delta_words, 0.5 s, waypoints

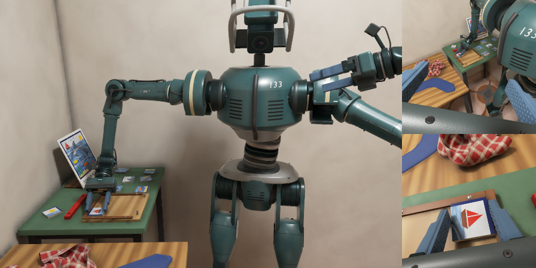R -402 572 1045, 0 58 -82, -100 1 0, 55. L 297 96 783, -82 32 46, 56 32 77, 110. Base. Camera 1425, -1 27 96, 100 3 0

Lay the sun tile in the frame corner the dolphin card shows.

R left 1 up 3 near 2 tipaway 0 open 11 L right 0 B500500500
